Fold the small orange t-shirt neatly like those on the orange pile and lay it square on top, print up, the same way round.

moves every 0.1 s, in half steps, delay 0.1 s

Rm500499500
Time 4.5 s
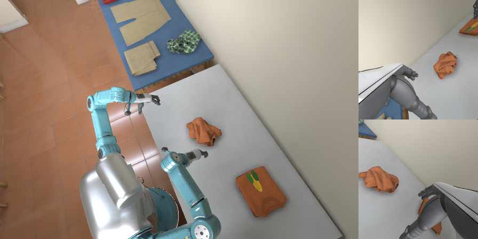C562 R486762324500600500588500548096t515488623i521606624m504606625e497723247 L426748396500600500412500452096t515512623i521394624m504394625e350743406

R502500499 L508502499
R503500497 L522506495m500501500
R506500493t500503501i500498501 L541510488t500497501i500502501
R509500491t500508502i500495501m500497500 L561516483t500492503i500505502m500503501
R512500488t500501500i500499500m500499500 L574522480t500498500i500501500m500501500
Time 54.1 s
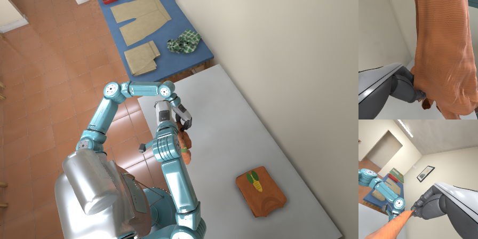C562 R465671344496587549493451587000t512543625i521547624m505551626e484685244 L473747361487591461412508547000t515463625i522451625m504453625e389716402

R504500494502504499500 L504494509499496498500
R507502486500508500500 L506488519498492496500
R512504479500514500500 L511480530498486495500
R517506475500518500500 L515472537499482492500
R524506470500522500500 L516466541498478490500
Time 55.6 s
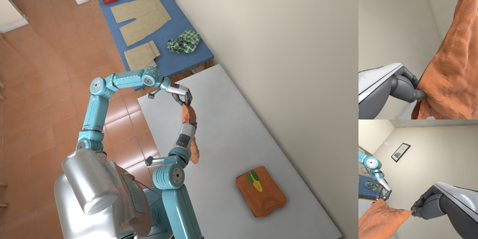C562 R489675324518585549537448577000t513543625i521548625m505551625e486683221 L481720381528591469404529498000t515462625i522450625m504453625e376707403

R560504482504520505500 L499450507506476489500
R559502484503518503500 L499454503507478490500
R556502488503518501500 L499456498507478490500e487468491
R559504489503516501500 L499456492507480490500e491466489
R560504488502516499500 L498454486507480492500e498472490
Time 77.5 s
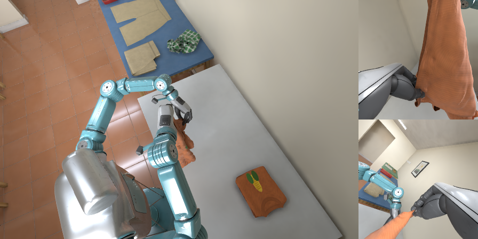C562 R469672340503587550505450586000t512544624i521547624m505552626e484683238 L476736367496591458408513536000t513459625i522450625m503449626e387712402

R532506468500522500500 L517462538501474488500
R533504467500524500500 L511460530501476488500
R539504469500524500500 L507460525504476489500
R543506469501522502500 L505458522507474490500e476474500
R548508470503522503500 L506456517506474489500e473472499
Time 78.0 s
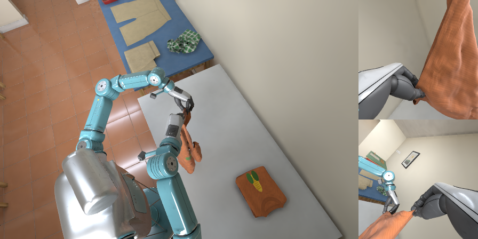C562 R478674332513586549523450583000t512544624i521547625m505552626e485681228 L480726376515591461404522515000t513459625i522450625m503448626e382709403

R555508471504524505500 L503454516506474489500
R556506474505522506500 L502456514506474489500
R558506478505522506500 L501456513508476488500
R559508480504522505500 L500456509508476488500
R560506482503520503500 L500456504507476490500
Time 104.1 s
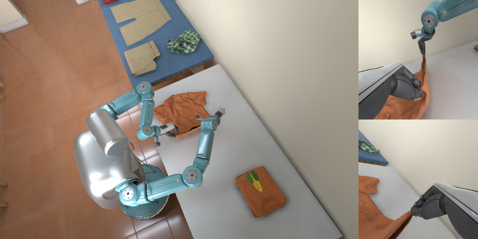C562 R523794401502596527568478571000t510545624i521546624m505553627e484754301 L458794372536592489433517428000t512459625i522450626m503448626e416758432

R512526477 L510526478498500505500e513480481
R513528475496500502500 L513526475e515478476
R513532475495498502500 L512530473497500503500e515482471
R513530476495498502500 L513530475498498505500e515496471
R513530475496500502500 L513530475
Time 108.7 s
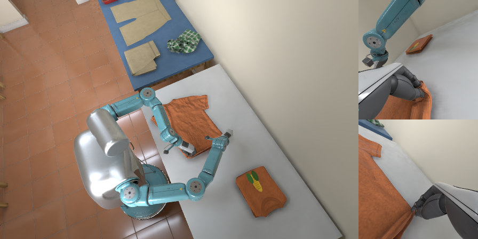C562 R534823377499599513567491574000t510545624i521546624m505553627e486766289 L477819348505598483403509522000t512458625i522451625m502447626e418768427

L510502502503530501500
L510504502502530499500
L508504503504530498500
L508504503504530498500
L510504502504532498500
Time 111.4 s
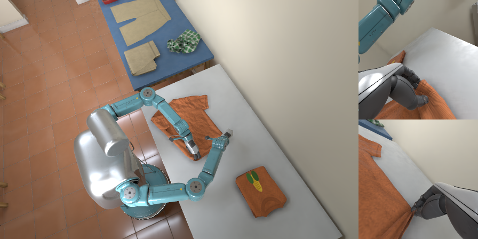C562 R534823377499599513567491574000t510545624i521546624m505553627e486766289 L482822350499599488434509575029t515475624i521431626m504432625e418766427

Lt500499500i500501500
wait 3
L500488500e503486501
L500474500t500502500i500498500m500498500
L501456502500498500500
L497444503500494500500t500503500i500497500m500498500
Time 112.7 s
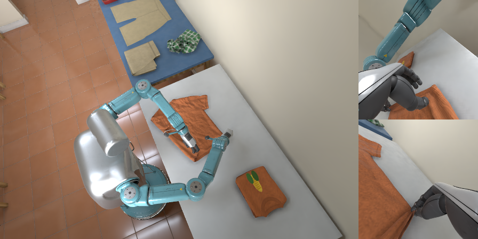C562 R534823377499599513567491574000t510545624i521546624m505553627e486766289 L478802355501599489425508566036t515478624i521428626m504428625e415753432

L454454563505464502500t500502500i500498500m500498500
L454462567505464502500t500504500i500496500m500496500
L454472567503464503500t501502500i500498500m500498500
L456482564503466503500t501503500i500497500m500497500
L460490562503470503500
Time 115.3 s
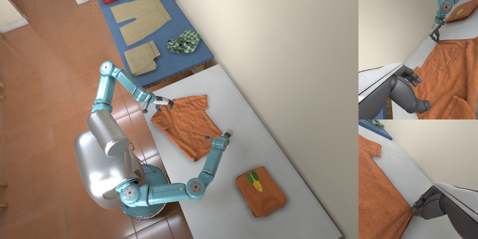C562 R534823377499599513567491574000t509545623i521546624m503554627e486766289 L441789417500600500403500477051t515486624i521420626m504420625e363740461

Rt507475501i500521501m501515498
Rt504482501i500517500m500511500
Rt500494500i500507500m500504500
Rt499500500i500502500
Rt499502500
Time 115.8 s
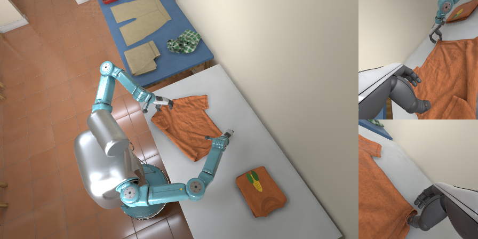C562 R534823377500599512567491574035t516521624i521571625m504571625e486766289 L441789417500600500403500477051t515486624i521420626m504420625e363740461

Ri500499500
hold
hold
R500498500498504501500
R498494501496508502500t500499500i500501500m500501500
R496490502496512500500
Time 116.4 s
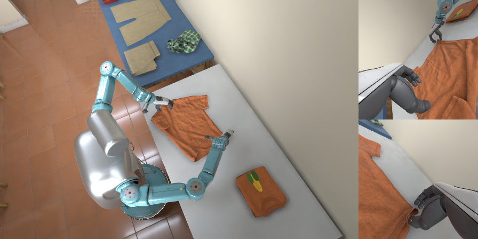C562 R534823377499599512568492573032t515523624i521570625m504570625e486766289 L441789417500600500403500477051t515486624i521420626m504420625e363740461

R496488502494516501500t500498500i500502500m500503500
R498482501492520501500m500502500
R498480501489524500500t500498500i500502500m500502500
R496484500489522500500
R495484502492518501500t500498500i500502500m500501500
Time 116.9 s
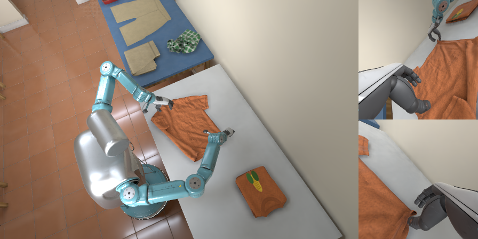C562 R533819377500600505580497560037t515521624i521573625m504573625e486762292 L441789417500600500403500477051t515486624i521420626m504420625e363740461

R496488502494514501500m500501500
R498492501496510500500
R499496498497506499500
hold
R500500500
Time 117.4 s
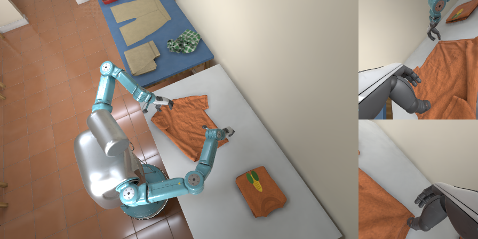C562 R533816377500600500585500552039t515520624i521574625m504574625e486759296 L441789417500600500403500477051t515486624i521420626m504420625e363740461

hold
R500502500
R500506500
R502510499
R503516501
R503520501
R503522501
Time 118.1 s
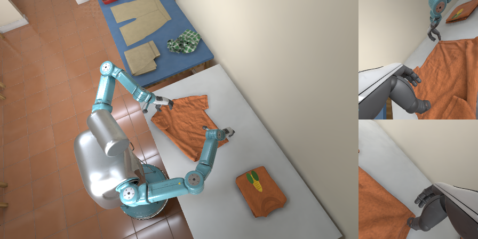C562 R533818377500600500585500552039t515520624i521574625m504574625e485760296 L441789417500600500403500477051t515486624i521420626m504420625e363740461

R503520501
R502518499
R502512499
R502506499
hold
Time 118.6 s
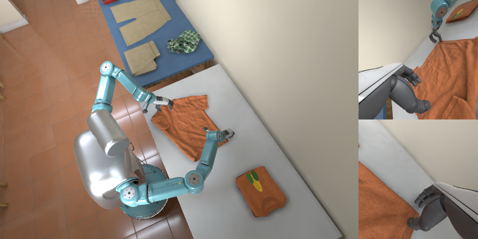C562 R533823377500600500585500552039t515520624i521574625m504574625e485763297 L441789417500600500403500477051t515486624i521420626m504420625e363740461

hold
hold
R500502500
R500504500
R500506500
R500506500
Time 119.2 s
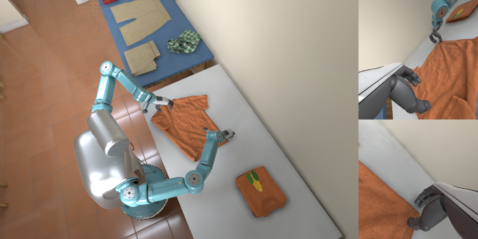C562 R534824377500600500585500552039t515520624i521574625m504574625e485763297 L441789417500600500403500477051t515486624i521420626m504420625e363740461

R500508500
R500508500
R500508500
R500508500
R500510500
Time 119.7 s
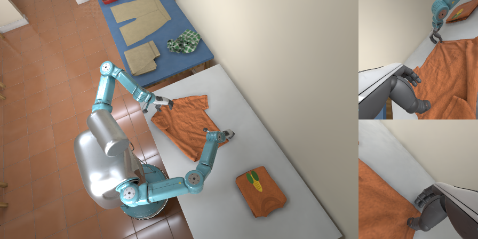C562 R534825377500600500585500552040t515519624i521574625m504574625e485764297 L441789417500600500403500477051t515486624i521420626m504420625e363740461

R500500500
hold
hold
hold
hold
hold
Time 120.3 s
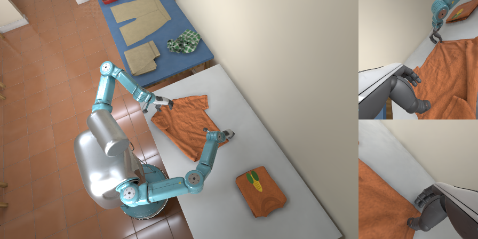C562 R534825377500600500585500552040t515519624i521574625m504574625e485764297 L441789417500600500403500477051t515486624i521420626m504420625e363740461

hold
R500502500t501501500
R500504500
hold
R500504500i500499500
R497506499t501509499i500494499m500497499
R495506498t500504500i500496500m500496500
R494504496t500502500i500499500m500499500
R497504497t501510498i500494499m500497500
R497504497t500502500i500497500m500497500
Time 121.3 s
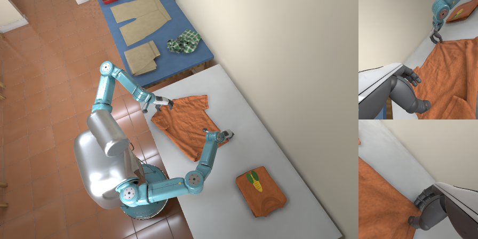C562 R533825376500600500585500552032t515524624i521570625m504571625e485764296 L441789417500600500403500477051t515486624i521420626m504420625e363740461

R494504496t500502500i500496500m500496500
R494504496500500500500t500501501i500498501m500496500
Ri500497500m500496500
R496506495t500500501i500496500m500496500
R494506496t500501501i500495500m500496500
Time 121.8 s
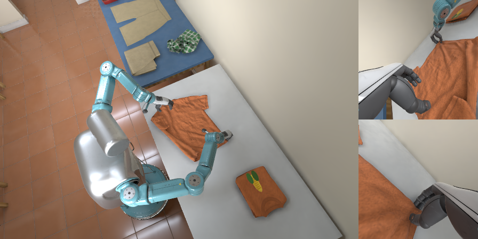C562 R531826376500600501585500552021t515530623i521565625m504566625e485764295 L441789417500600500403500477051t515486624i521420626m504420625e363740461

R494506496t500501501m500496500
R494506496t500501501i500495500m500496500
R493506494t500501501i500495500m500496500
R494506496t500501501i500495500m500496500
R497506497t500501501i500495500m500496500
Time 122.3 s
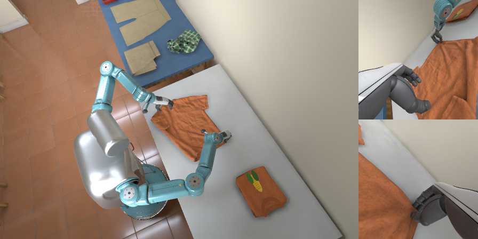C562 R530826375500600501585500552008t515536623i521558625m504560625e486763294 L441789417500600500403500477051t515486624i521420626m504420625e363740461

R497506497t500502501i500494500m500495500
Rt500502501i500493500m500495500
Rt500503501i500492499m500495500
Rt500505500i500491498m500494500
Ri499495498m500493499
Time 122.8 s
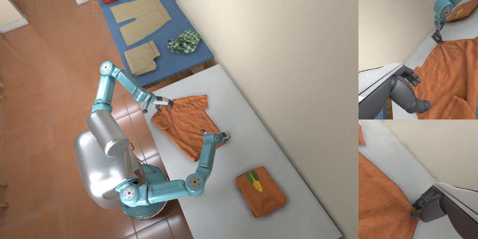C562 R530825375500600501585500552001t515539625i522554627m504555626e486763293 L441789417500600500403500477051t515486624i521420626m504420625e363740461

Rt500502499m500492499
Rt501516494i498488495m501493496
Rt504531486i497479490m501489493
Rt506543477i496472485m501486491
Rt506543477i496473485
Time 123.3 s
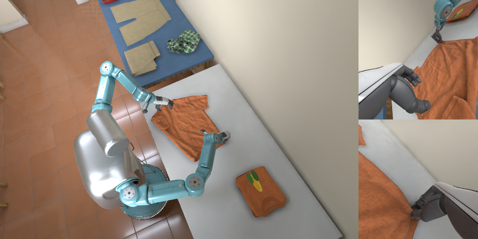C562 R529825375500600501585500552000t514538625i522550625m504552626e486763293 L440789417500600500403500477051t515486624i521420626m504420625e363740461

hold
hold
hold
L497508499500496500500
L492516497500494500500t500499500i500501500
L487528495500490500500t500495500i500503500m500502500
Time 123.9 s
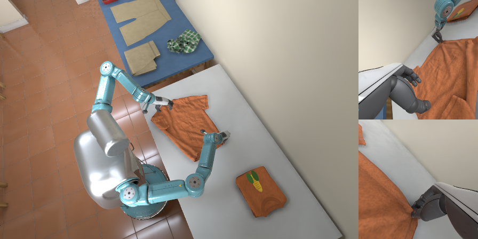C562 R529825375500600501585500552000t514539625i522549625m507552626e486763293 L440790416500600500403500475051t515486624i521420626m504420625e363740461

L484538494500486500500t500498500
L484546494500484500500t500495500i500504500
L483550492500486500500t501488498i500508499m500505499
L484554494498488501500t500499500i500502500m500501500
L490552498498490501500t500493499i500506499m500504499
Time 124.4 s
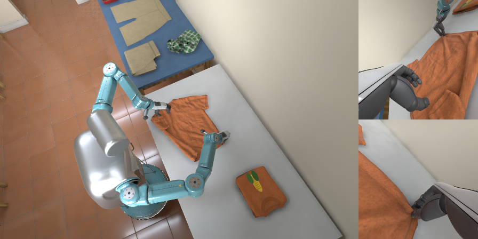C562 R529825375500600501585500552000t514539625i522549625m507552626e486763293 L436801415500600500407500464037t516477624i521427625m504424625e365744462

L496534500t499504501i500499500m500502500
Li500499500
hold
hold
R502510499 L502502499e505490496
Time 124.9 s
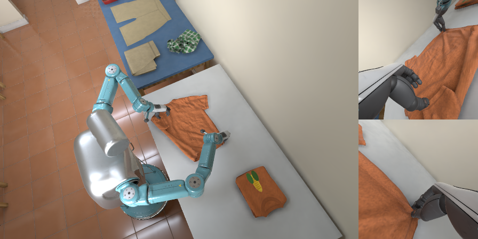C562 R529825375500600501585500552000t514539625i522549625m507552626e486763293 L434807414500600500408500461038t515480624i521427625m504426625e367748462

R502512499 Le503488497
Re490496507 Le500488496
Re487492510 L501502502e498486496
Re483488512 Le499480494
Re482488513 Le499480494
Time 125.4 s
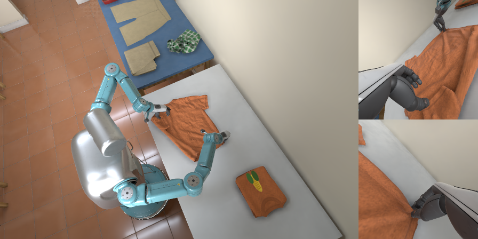C562 R529825375500600501585500552000t514539625i522549625m507552626e484761294 L434807414500600500408500461039t515480624i521427625m504426625e367745461

R500510500e482488513 Le499480494
Re483490512 L502500499e499484494
R499508498e486492508 Le500488496
L501498502
hold
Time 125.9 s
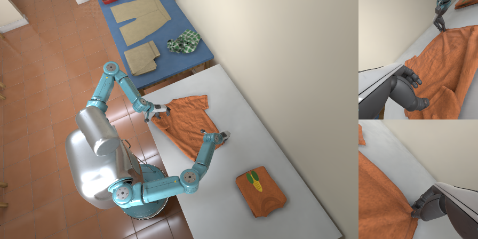C562 R529825375500600501585500552000t514540625i522550625m507552626e480757297 L435807414500600500408499461039t515480624i521427625m504426625e367740460

R502508499 L500500500
hold
hold
hold
L500504500t500499500m500501500
L498510501500498500500
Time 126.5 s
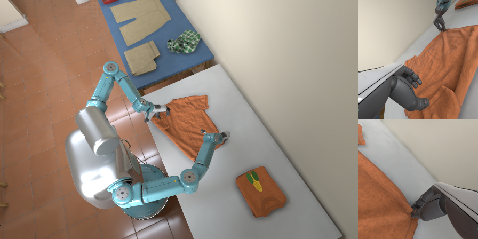C562 R529825375500600501585500552000t514539625i522549625m507552626e480757297 L434807414500600500408500461039t515480624i521427625m504426625e366740460

L494518501
L493524499500496500500
L491532500
L493534499500496500500
L496536500
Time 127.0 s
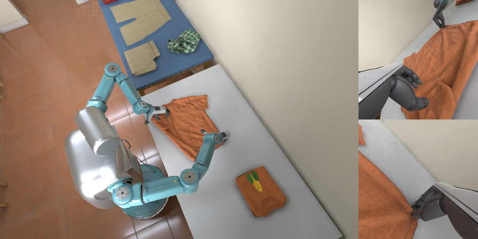C562 R529825375500600501585500552000t514539625i522549625m507552626e480757297 L432813414500600500409500458038t515479624i521427625m504427625e367743460

L498534501
L500532500e507514497
L500528500e509508496
L500522500
L500516500
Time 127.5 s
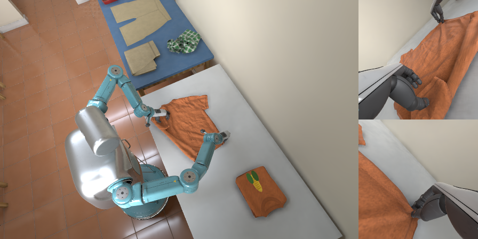C562 R529825375500600501585500552000t514539625i522549625m507552626e480757297 L432821414500600500410500457037t515479624i521427625m504427625e368747459

L503508501
hold
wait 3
L500502500
L500504500
L501506502
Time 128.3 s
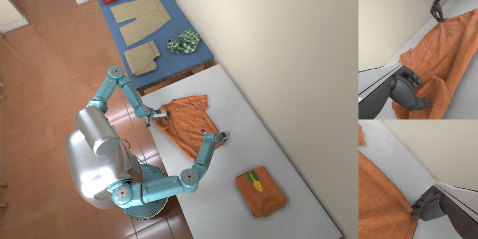C562 R529825375500600501585500552000t514539625i522549625m507552626e480757297 L432822414500600500410500457037t515479624i521427625m504427625e368749459

L503506501
L502506499
L502504499
L501504502
L501504502
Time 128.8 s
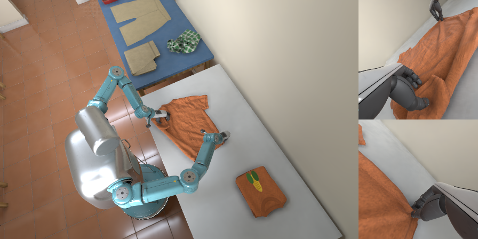C562 R529825375500600501585500552000t514539625i522549625m507552626e480757297 L432824414500600500410500457037t515479624i521427625m504427625e369749459

hold
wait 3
Lt500498500i500502500m500502500
L499502498t500496499m500501500
L497502497t501488498i500507499m500503500
L497500497t500497500i500504500m500504500
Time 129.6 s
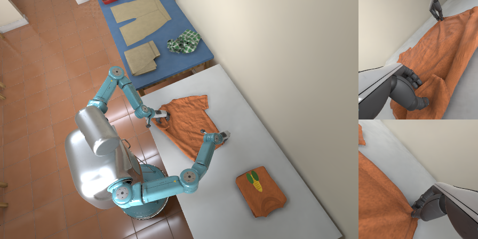C562 R529825375500600501585500552000t514539625i522549625m507552626e480757297 L432824414500600500410500457035t515478624i521428625m504428625e369750459

L495500498t501490498i500507498m500504499
L495500498t502478493i499515496m500509498
L495502498t504466486i499522492m500512496
L497502497i499518493m500511496
L497502497t502483492i500513495m500509497
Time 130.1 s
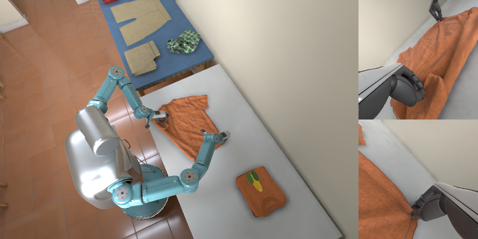C562 R529825375500600501585500552000t514539625i522549625m507552626e480757297 L430824413500600500410500457000t517454618i521445621m504438623e368750459

L497500497i499515494
L495500498t503485493i499516494m500504500
L495500498t503484492i499518493m501505500
L495502498t504483491i500519492
L497502497t503482490i497519491m500506498
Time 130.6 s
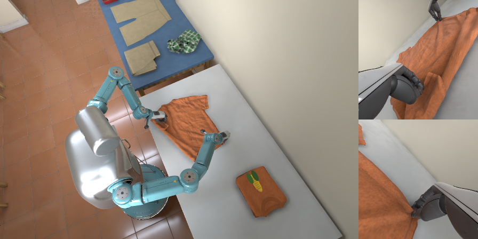C562 R529825375500600501585500552000t514539625i522549625m507552626e480757297 L429824413500600500410500457000t516450618i523445623m504446621e367750459

L497500497t499515507i496493503m499496503
Lt500511507i499497503m500499503
Lt501510507m500500503
R500502500 Lt501505504i499503501m500503501
Lt501498501i500505500m500504500
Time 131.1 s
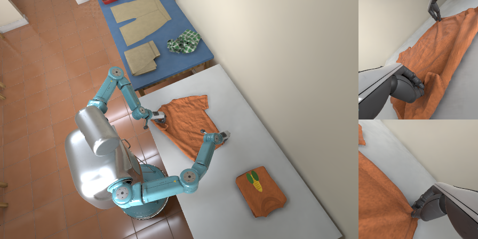C562 R529825375500600501585500552000t514539625i522549625m507552626e480757297 L428824412500600500410500457000t514457623i522444625m504445625e367751459

Lt500495500i500505500m500505500
Li500506499m500505500
Lt500495499i499506498
Lt502482493i498513495m501506497
Lt504466484i497523489m501511493
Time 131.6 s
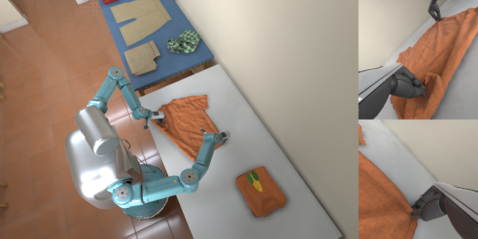C562 R529825375500600500585500552000t514539625i522549625m507552626e480757297 L428824412500600500410500457000t515458625i522448626m504451626e367751459

Lt506459478i497528485m501514492
hold
Li496528485
L500498500
L500496500
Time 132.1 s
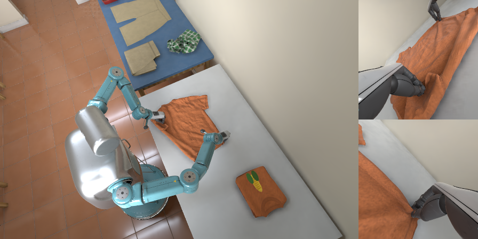C562 R529825375500600500585500552000t514540625i522549625m507552626e480757297 L428824412500600500410500457000t514452624i522449626m505452625e367751459

L503492501
L503490501
L503486501
L501484502
L501484502
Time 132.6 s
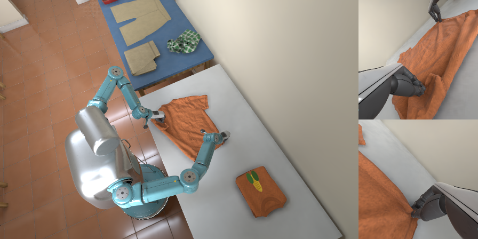C562 R529825375500600500585500552000t514540625i522549625m507552626e480757297 L428822412500600500410500457000t514452624i522450626m505452625e367750460

L503486501
L503490501
L503492501t501504500i499500500m499498500
hold
L500498500t500504499i500499500m499497500
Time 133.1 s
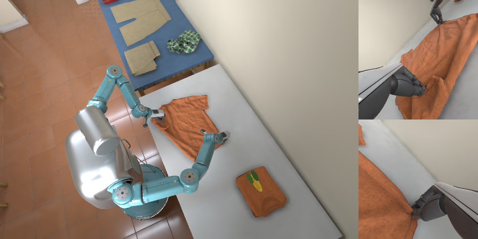C562 R529825375500600500585500552000t514540625i522549625m507552626e480757297 L429818412500600500410500457000t514454624i522449626m505452625e366748460

Lt500499498i500502499m499499500
Lt500495498i500504499m499500500
Lt501496499i500500499
Li500499500m500501500
Lm501501500
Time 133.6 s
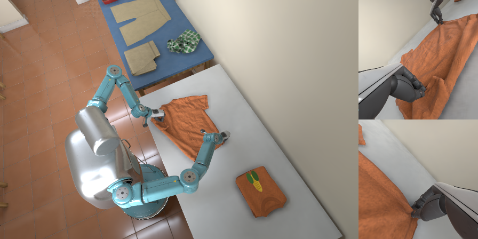C562 R529825375500600500585500552000t514540625i522549625m507552626e480757297 L429818412500600500410500457000t513458624i522450625m503450625e366748460

Li500502500
Lt501502500i500497501m500496500
Lt501513501i502487501m500487501
Lt500522500i500480500m500483500
Lt500520500i500481500m501483500
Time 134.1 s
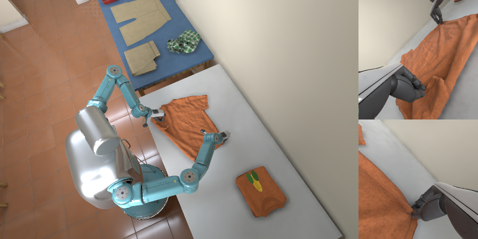C562 R529825375500600500585500552000t514540625i522549625m507552626e480757297 L429818412500600500410500457000t514460624i522446627m503445626e366748460

Li499488499m501488500
Li499495499m500493500
Lt501501500i499499499
hold
hold
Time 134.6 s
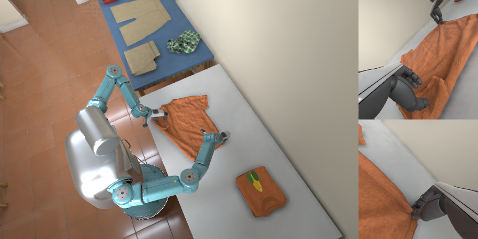C562 R529825375500600500585500552000t514540625i522549625m507552626e480757297 L429818412500600500410500457038t515480624i521427626m504427626e366748460

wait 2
L501504502
L503508501
L503512503499500503500
L503514503
L504516505499500503500
L503516503499500503500
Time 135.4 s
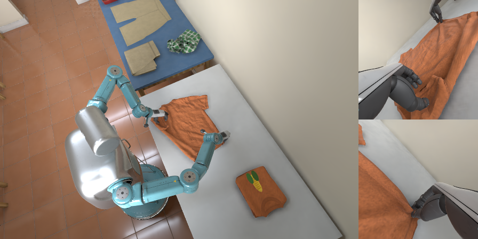C562 R529825375500600500585500552000t514540625i522549625m507552626e480757297 L429820413499600499410499457038t515480624i521427626m504427626e367749460

L503512503499500503500
L503508503
hold
hold
hold
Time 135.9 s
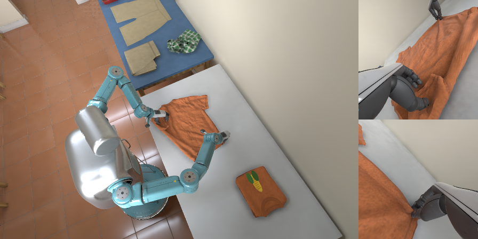C562 R529825375500600500585500552000t514540625i522549625m507552626e480757297 L430823414497600499410497457038t515480624i521427626m504427626e367750459

L500502500
hold
L500504500
hold
L500504500
L500504500
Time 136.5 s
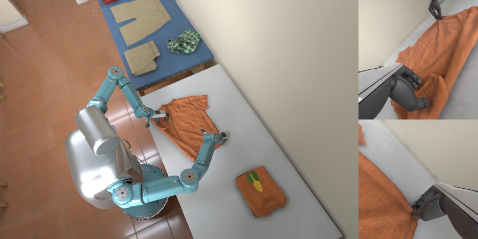C562 R529825375500600500585500552000t514540625i522549625m507552626e480757297 L430824413497600499410497457038t515480624i521427626m504427626e367750459

L500504500
L502504499
L502504499
L500504500
L500504500
